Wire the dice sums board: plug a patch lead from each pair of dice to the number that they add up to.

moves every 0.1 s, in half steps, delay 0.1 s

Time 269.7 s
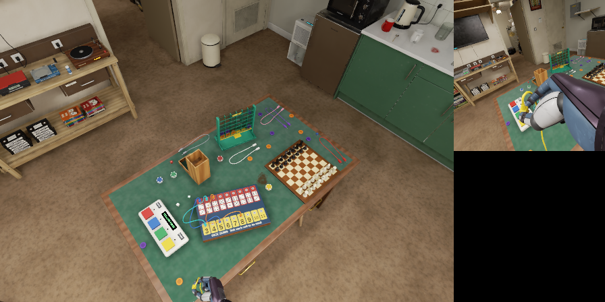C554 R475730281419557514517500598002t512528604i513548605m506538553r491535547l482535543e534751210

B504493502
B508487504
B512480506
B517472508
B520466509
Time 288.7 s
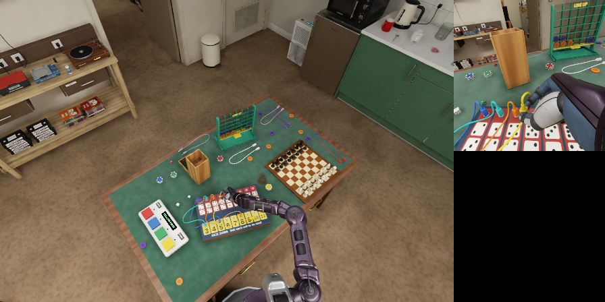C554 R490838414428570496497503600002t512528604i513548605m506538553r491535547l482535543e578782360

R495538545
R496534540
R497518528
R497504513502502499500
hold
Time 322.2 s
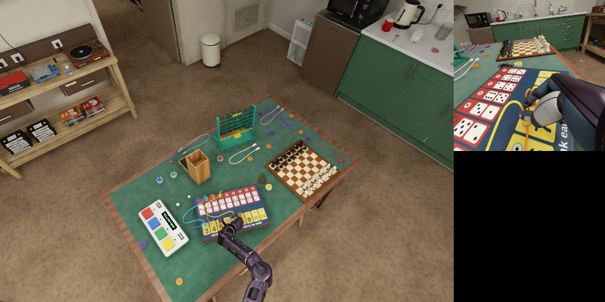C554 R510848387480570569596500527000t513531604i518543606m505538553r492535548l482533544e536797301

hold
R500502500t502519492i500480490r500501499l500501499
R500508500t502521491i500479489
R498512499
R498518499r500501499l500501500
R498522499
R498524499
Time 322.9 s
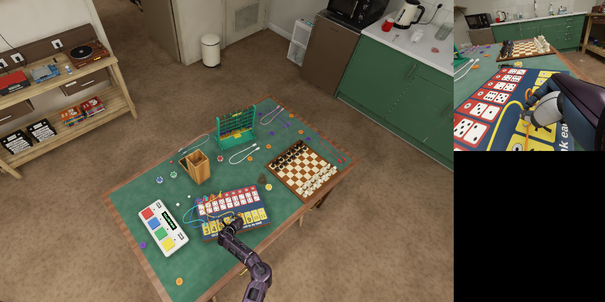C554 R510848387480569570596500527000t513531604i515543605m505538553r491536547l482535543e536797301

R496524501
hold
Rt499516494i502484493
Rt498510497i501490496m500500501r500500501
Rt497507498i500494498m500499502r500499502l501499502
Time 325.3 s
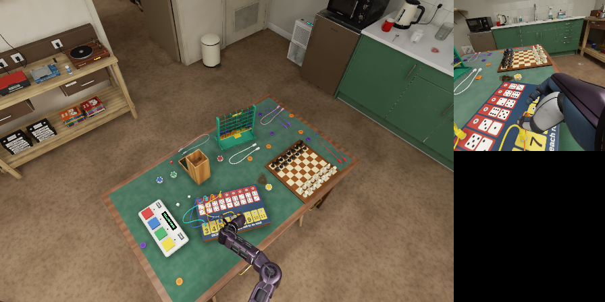C554 R511828383480569569596500527012t512522604i513557606m505537562r492534555l482533550e544788299

hold
R501524496
R502552491
R500578492
R499586496
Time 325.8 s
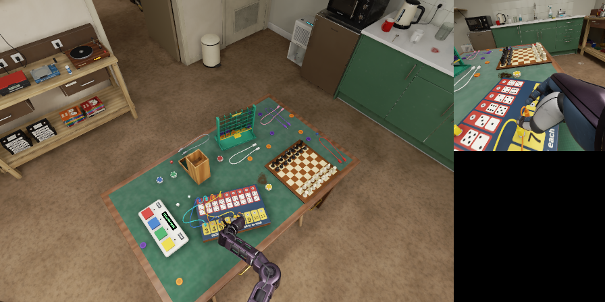C554 R511835382480570569596500527012t512522604i513557606m505537562r492534555l482533550e543789299

R496578507
R493560519
R490540525e466526511
R492528523
R495514514
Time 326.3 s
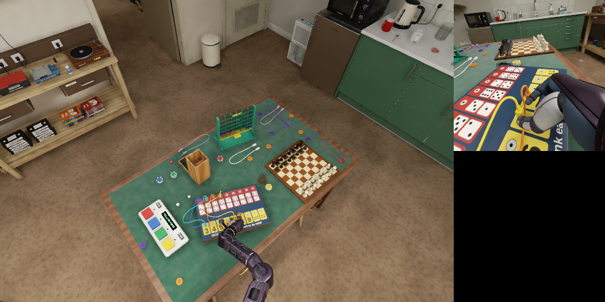C554 R510850386480570569596500527012t512522604i513557606m505537562r492534555l482533550e537797301

hold
hold
Rt500505500i500494500
hold
Ri500494500
Rt501504500i501494500
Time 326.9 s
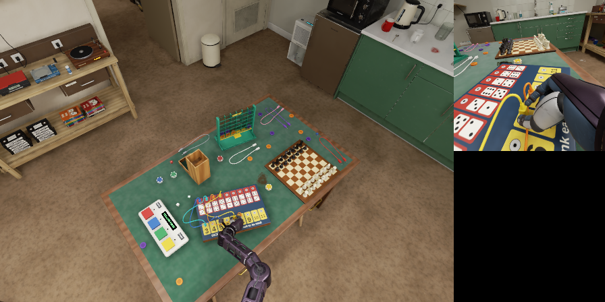C554 R510852387480569569596500527007t512525604i513553606m505537562r492534555l482533550e535798301

Rt501499500i501494500
Ri501494500
Rt500503499i500496498
R498498499t500510497i501491496m500500499r500500499l500500499
Rt501515496i502487494m500500497r500500497l500500498
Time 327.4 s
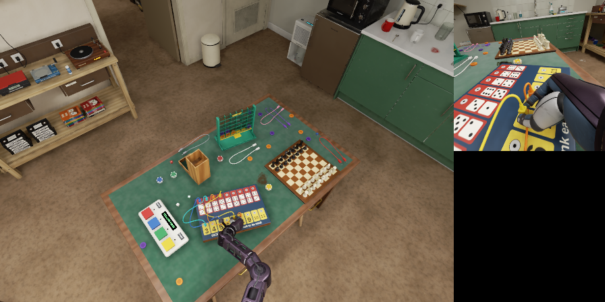C554 R510851387480569569596500527004t513525605i514547606m505537562r492534555l482533550e535798301

Rt502515495i503486494l501500498
Rt502514496m500500497l501500498
Rm500500497r500500498l501500498
Rr500500498
Rm500500497r500500498l500500498
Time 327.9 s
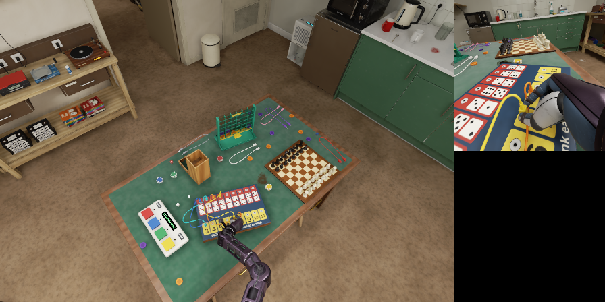C554 R509852387480570569596500527001t513528604i516547606m505537558r492534552l483533547e535799301

hold
Rt502513496m500500498r500500498l500500498
R499496498t503521492i501479489m500500498r500501498l500501498
R499492498t504527488i503473485m500501498
R499490498t505527487i504473484
R499488498t505528487r500501499l500501499
R499486498t506528487
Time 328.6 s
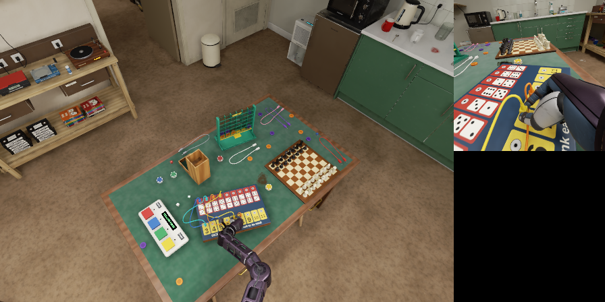C554 R509851387480570569596500527001t512528604i514547605m505538553r492534548l482534544e535798301

R499484498
R499484496
Ri506473485r499501499
hold
hold
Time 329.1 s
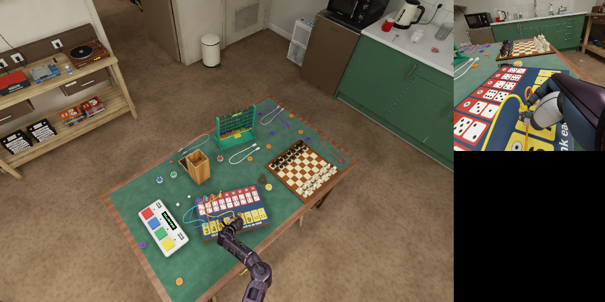C554 R509849387480569569596500527001t512528604i514546605m505538553r492536547l482535543e536797301

hold
R499490498t505526488i505475487
R499484498t505524490i505477489
Rt505522491i504479490
Rt504520492i504480491
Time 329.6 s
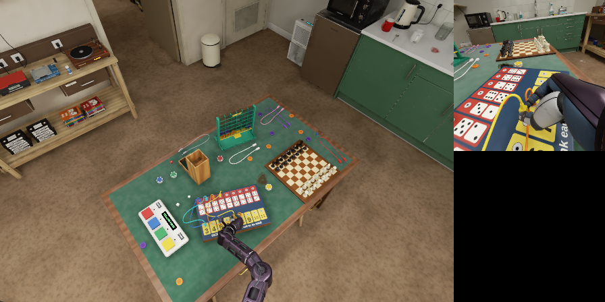C554 R509847387480570569596500527001t513529604i513547606m505538553r491536547l482535543e536797301

Ri504481491
Rt503519493
Rt503518493i504482492
Rt502517494i503483493
Rt502516494i503484493
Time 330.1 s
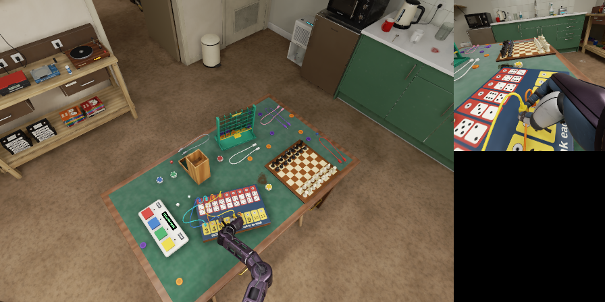C554 R509847387480570569596500527001t514528604i513547605m505538553r491536547l482535543e536797301

Rt502515495i503485494
hold
hold
Rt504514495
R499496498499500502500
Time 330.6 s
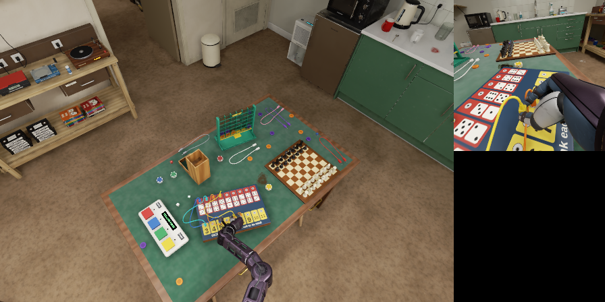C554 R509847387480569569596500527001t513528604i517547606m505538553r491536547l482535543e536797301

R499496498498500507500
R500498500497500511500i499486494
R500500500497500513500
R499504498499500511500
R501506496
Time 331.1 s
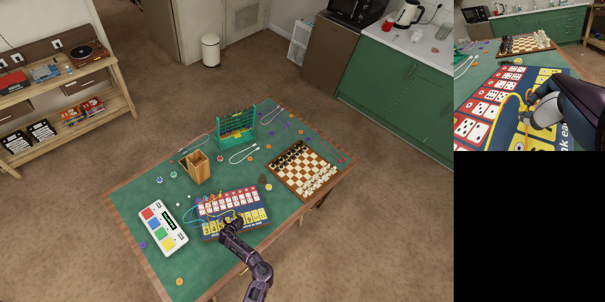C554 R509847387475569568596508527002t514528604i513547606m505538553r491536547l482535543e538796301

R502508491
R506504484
R507500480
R508498477
R508498477498500501500
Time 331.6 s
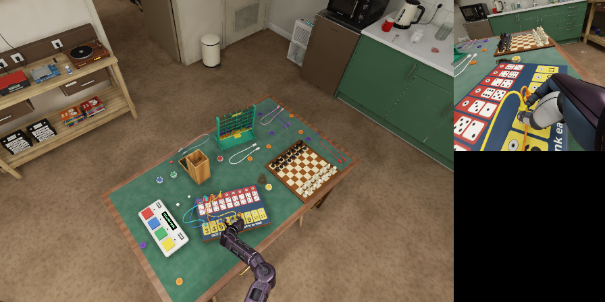C554 R511848385474569568596509527002t515528604i513547606m505538553r491536547l482535543e539795300

R510498477
R508498477
R508500477
R505498486t500514495
R499494498
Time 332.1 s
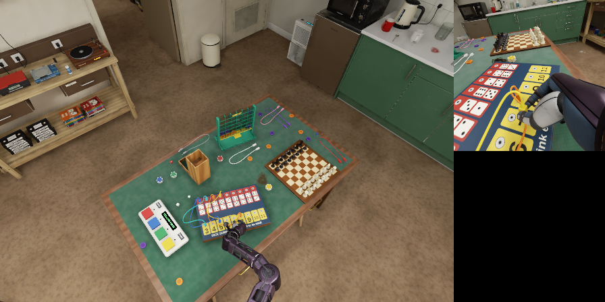C554 R513849379474569567596509527002t515528604i513547606m505538553r491536547l482535543e544792298

R493494512
R488496524
R485498531
R484498531
R486498525
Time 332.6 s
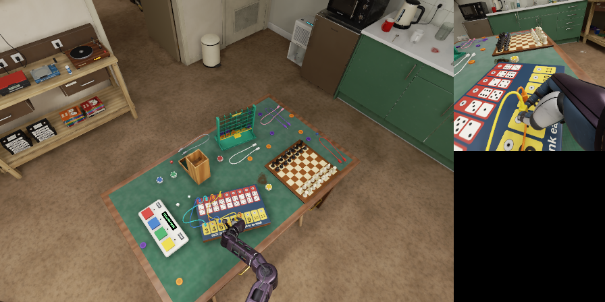C554 R511848384474569567596510527002t514528604i513547606m505538553r491536547l482535543e541794299

hold
hold
hold
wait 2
R493498496502496499500
R488500493502492499500
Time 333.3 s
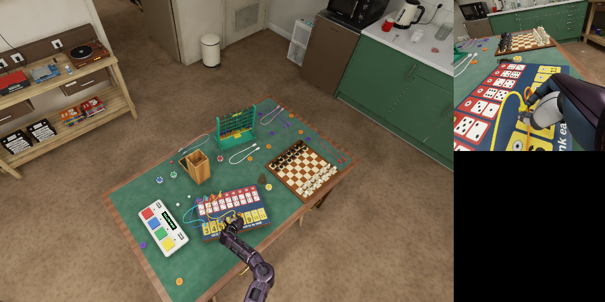C554 R510848386474569567596510527002t514528604i513547606m505538553r491536547l482535543e538796301

R487500489500490500500t500514495
R488502487500490500500
R495502481
R502502475
R510498475
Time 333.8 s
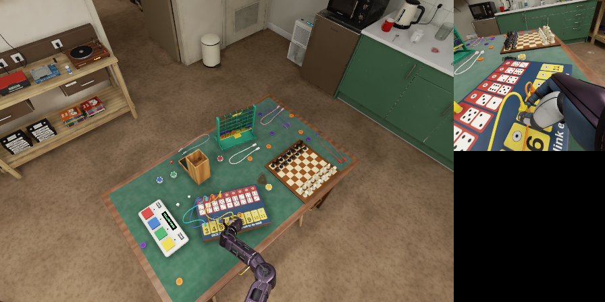C554 R507848384470569566594509534002t513528604i513547606m505538553r491536547l482535543e541794299

R514498475
R515498477
R515500477
R514500475
R513498478
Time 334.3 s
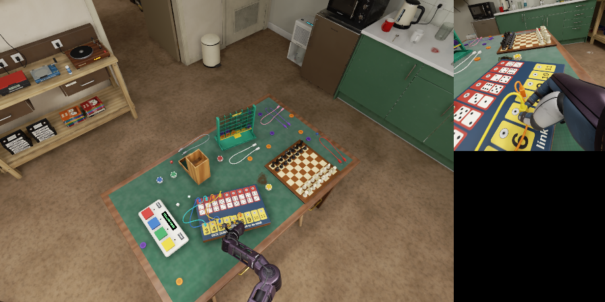C554 R510849379470569566594509533002t513528604i513547606m505538553r491536547l482535543e545792298

R508496490
R501494504
R496494518
R493496527
R492496531
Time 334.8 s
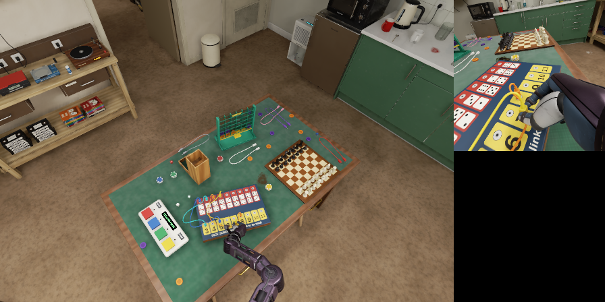C554 R512848378470569566594509534002t513528604i513547606m505538553r491536547l482535543e545791298

R492498531
R491498529
R491498527
R494496518500500500500
hold
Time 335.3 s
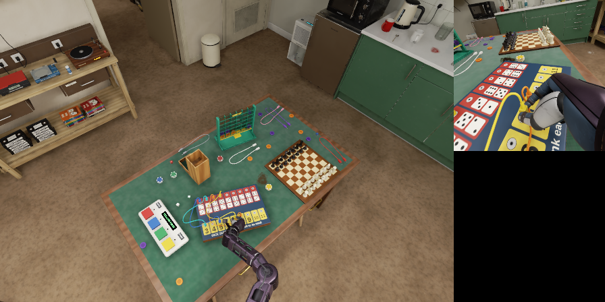C554 R510848386470569566594509533002t513528604i513547606m505538553r491536547l482535543e540795300

R500498500
hold
hold
R499498498503500495500
R498498499506500492500
R498500499510500489500
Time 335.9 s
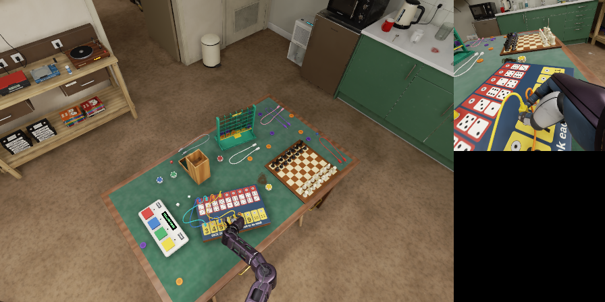C554 R510847387471569567594507534002t513528604i513547606m505538553r491536547l482535543e540795300

R498500499510500489500e493502504
R498500499510500489500
R498498499510500489500
R497502497508500490500t500514495
R499504498506500492500
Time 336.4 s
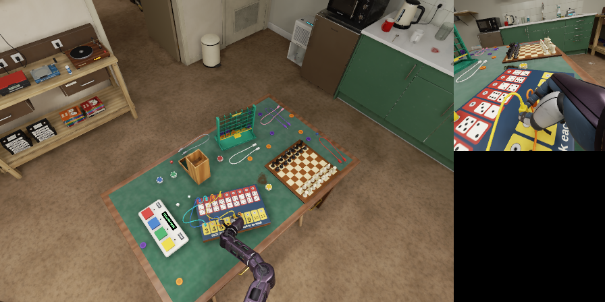C554 R510848387477566571594497534002t513528604i513547606m505538553r491536547l482535543e539796300

R499504498
R499506498
R499508498
R499510498
R499510498
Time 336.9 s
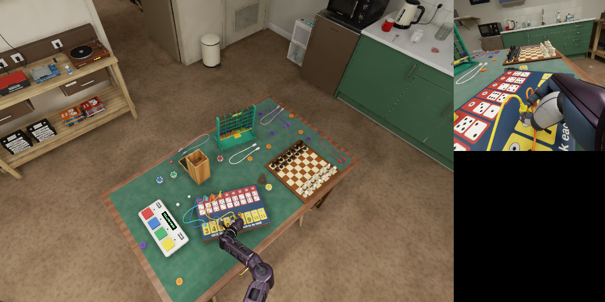C554 R510849387478565573594494534001t511528604i513547606m505538553r491536547l482535543e538797300

hold
hold
hold
R498496501
R498488501
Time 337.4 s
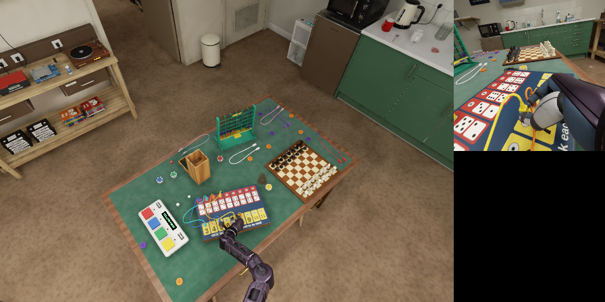C554 R510849387478565573594494534001t512528604i513547605m505538553r491536547l482535543e538798300

R498488501
R498490499
hold
Rt503514495i502487495
hold
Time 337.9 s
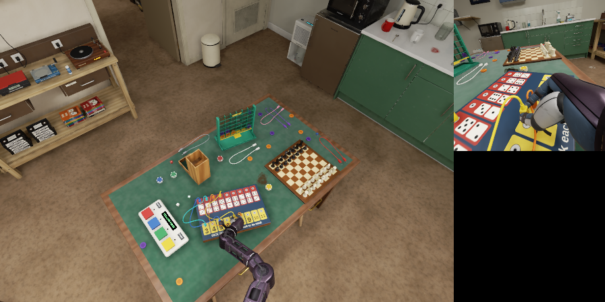C554 R510847387478565572594494534001t511528604i513547606m505538553r491536547l482535543e538797300

R499498498499500502500
R499498498498500507500
R499498498497500511500
R499500498495500512500
R499500498495500512500
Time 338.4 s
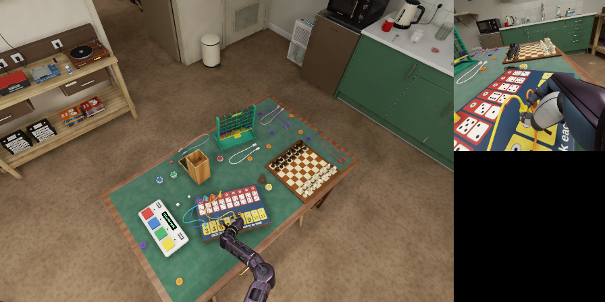C554 R510847387475565571594499534001t511528604i513547606m505538553r491536547l482535543e539796300

R500502500496500509500t504514496
R498504499
R498506499
R499506498
R499508498
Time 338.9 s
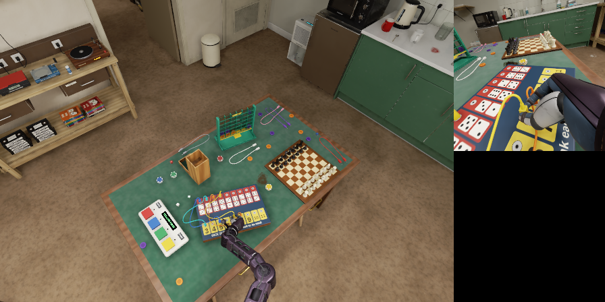C554 R509849387472566570594505534002t512528604i513547606m505538553r491536547l482535543e539796300

R499508498
hold
hold
hold
R498504499t503521491i504480490
R496506499501500498500t504525488i505475487
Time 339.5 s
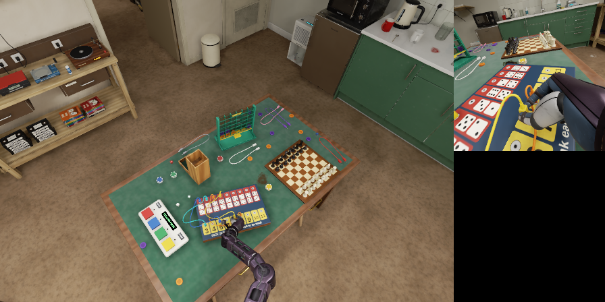C554 R510850387472566570594504534002t513528604i513547606m505538553r491536547l482535543e539796300

R495508497501500496500t504526488i505475487
R495510497500500494500
R495512497501500496500i504476488
R496516499501500496500
R495516497
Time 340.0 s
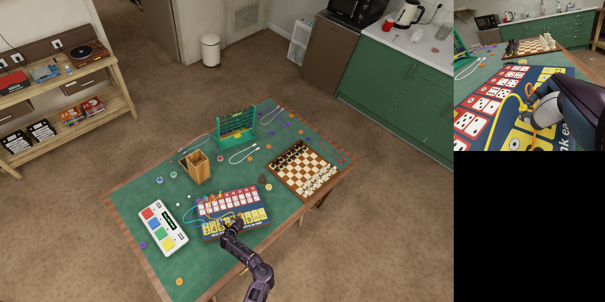C554 R509851387474565571594501534001t513529604i514547606m505538553r491536547l482535543e538798300

R493520498
R493524498
R491526498
R491526498
hold
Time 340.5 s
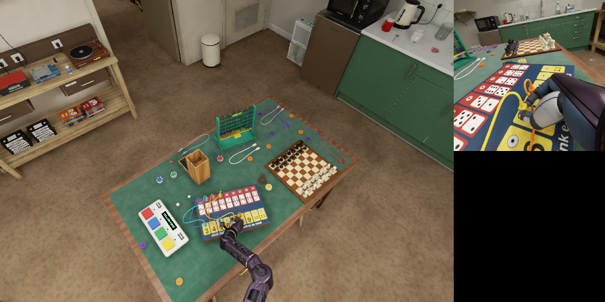C554 R509853386475565572594500533000t515530604i515548606m505538553r491536547l482535543e537799300

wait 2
R496508501t500520491i503477489
R499500502t500515494i502483493
R499500502t500505498i501494498
R498500501t500499500i499501500
Rt500497500i497503500
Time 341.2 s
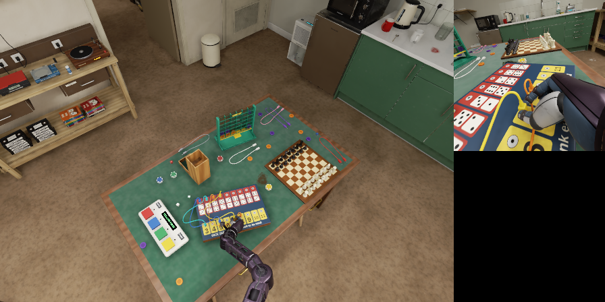C554 R509853386475566571594500534001t515529604i518549606m505538553r491536547l482535543e537799300

Rt500496500i498505500
Rt499492501i499508499m500499504r500500503l500500502
Rt498495501i498507499m500500505r500499503l500499503
Ri498503499m500500505r500498506l501498505
R501494496m500500505r500499503
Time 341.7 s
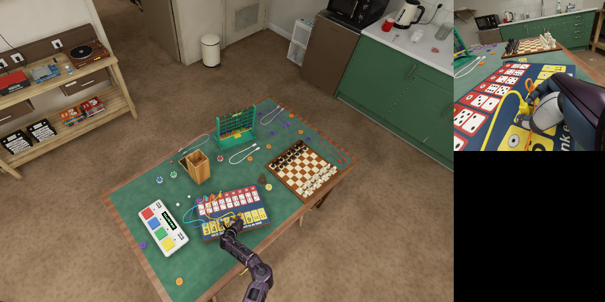C554 R509853387474566571594500534012t514522604i514557605m505537556r491535549l482534545e537799300

R505478486m500499503r500500503l500500502
R508456477m500499503r500500502l500500501
R508430475m500500502l500500502
R505416480i500499500r500500502
R503416489
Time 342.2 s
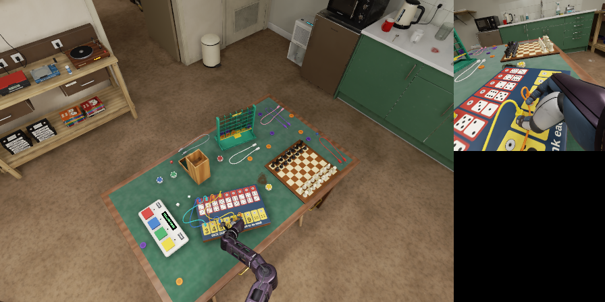C554 R510846384475566571594500534012t513522605i513557605m505536562r491534554l482533549e542794299

R501432496r500500501
R499460498
R498482499
hold
hold
